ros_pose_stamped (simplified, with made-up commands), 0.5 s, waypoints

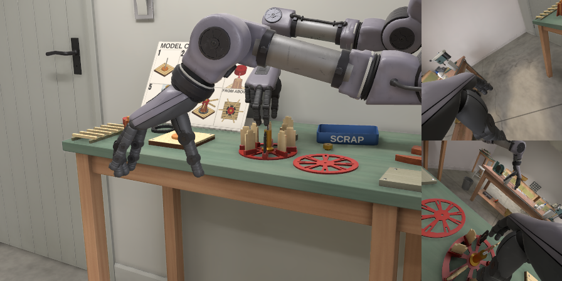R 517 -319 913, 0 0 -100, 18 98 0, 67, tips 15 5 125, 24 86 126, 5 88 125, -11 40 66, -27 37 60. L 589 235 947, 0 0 -100, -100 0 0, 96, tips 15 12 123, 26 -105 124, 5 -106 125, -16 -106 122, -40 -102 103. Base. Camera 297 950 1190, 27 -93 -25, -96 -28 -3
right_pose: {position: {x: 0.5165, y: -0.3186, z: 0.9128}, orientation: {x: 0.088, y: 0.996, z: 0.001, w: 0.000}}
right_gripper: {position: 0.0674}
right_thumb: {thumb_x: 0.0151, thumb_y: 0.0047, thumb_z: 0.1246}
right_index: {index_x: 0.0240, index_y: 0.0859, index_z: 0.1258}
right_middle: {middle_x: 0.0050, middle_y: 0.0883, middle_z: 0.1255}
right_ring: {ring_x: -0.0113, ring_y: 0.0404, ring_z: 0.0660}
right_little: {little_x: -0.0270, little_y: 0.0375, little_z: 0.0600}
left_pose: {position: {x: 0.5893, y: 0.2347, z: 0.9471}, orientation: {x: -0.707, y: 0.707, z: 0.000, w: 0.000}}
left_gripper: {position: 0.0960}
left_thumb: {thumb_x: 0.0150, thumb_y: 0.0120, thumb_z: 0.1231}
left_index: {index_x: 0.0259, index_y: -0.1054, index_z: 0.1244}
left_middle: {middle_x: 0.0050, middle_y: -0.1062, middle_z: 0.1253}
left_ring: {ring_x: -0.0161, ring_y: -0.1064, ring_z: 0.1217}
left_little: {little_x: -0.0397, little_y: -0.1020, little_z: 0.1032}
base: {forward: 0.0000, left: 0.0000, turn_left: 0.000}

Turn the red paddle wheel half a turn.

right_pose: {position: {x: 0.5164, y: -0.3186, z: 0.8911}, orientation: {x: 0.088, y: 0.996, z: 0.001, w: 0.000}}
right_gripper: {position: 0.0348}
right_thumb: {thumb_x: 0.0151, thumb_y: 0.0223, thumb_z: 0.1247}
right_index: {index_x: 0.0224, index_y: 0.0711, index_z: 0.1258}
right_middle: {middle_x: 0.0050, middle_y: 0.0703, middle_z: 0.1255}
right_ring: {ring_x: -0.0112, ring_y: 0.0399, ring_z: 0.0661}
right_little: {little_x: -0.0266, little_y: 0.0367, little_z: 0.0607}
left_pose: {position: {x: 0.5892, y: 0.2349, z: 0.9471}, orientation: {x: -0.707, y: 0.707, z: 0.000, w: 0.000}}
